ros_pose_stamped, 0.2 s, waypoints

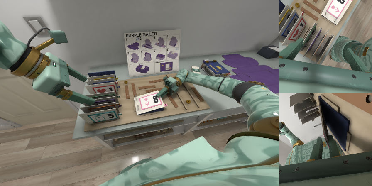R 418 -250 67, -26 93 -25, -7 -28 -96, 16. L 416 68 266, 8 -46 -88, -99 -17 0, 110. Base. Head -21 51. Camera 154 -27 505, 58 -22 -78, -36 -93 0
right_pose: {position: {x: 0.4185, y: -0.2499, z: 0.0671}, orientation: {x: -0.790, y: -0.052, z: 0.123, w: 0.598}}
right_gripper: {position: 0.0165}
left_pose: {position: {x: 0.4159, y: 0.0680, z: 0.2663}, orientation: {x: 0.743, y: -0.625, z: 0.185, w: 0.154}}
left_gripper: {position: 0.1100}
base: {forward: 0.0000, left: 0.0000, turn_left: 0.000}
head: {pan: -0.366, tilt: 0.894}

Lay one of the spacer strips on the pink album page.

right_pose: {position: {x: 0.4166, y: -0.2614, z: 0.0580}, orientation: {x: -0.828, y: -0.035, z: 0.136, w: 0.542}}
left_pose: {position: {x: 0.4158, y: 0.0680, z: 0.2664}, orientation: {x: 0.743, y: -0.625, z: 0.185, w: 0.154}}
base: {forward: 0.0001, left: 0.0000, turn_left: 0.000}
